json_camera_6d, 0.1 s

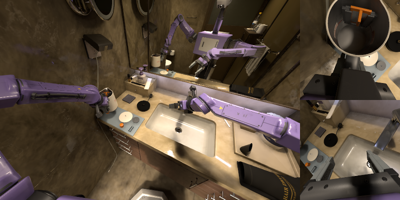R 179 36 639, -29 9 95, 96 -5 29, 94. L -300 51 679, -5 38 92, 99 -9 9, 29. Base. Head 7 43. Camera 1472, 0 -73 -68
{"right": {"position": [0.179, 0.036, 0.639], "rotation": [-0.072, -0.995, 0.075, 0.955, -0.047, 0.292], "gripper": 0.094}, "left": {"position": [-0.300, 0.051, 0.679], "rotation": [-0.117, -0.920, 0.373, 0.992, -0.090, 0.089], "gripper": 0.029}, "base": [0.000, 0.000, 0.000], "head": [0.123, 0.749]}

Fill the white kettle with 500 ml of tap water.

{"right": {"position": [0.311, -0.001, 0.682], "rotation": [-0.100, -0.990, -0.102, 0.969, -0.120, 0.218], "gripper": 0.094}, "left": {"position": [-0.300, 0.050, 0.677], "rotation": [-0.116, -0.924, 0.364, 0.992, -0.089, 0.090], "gripper": 0.000}, "base": [0.000, 0.000, 0.000], "head": [0.120, 0.749]}
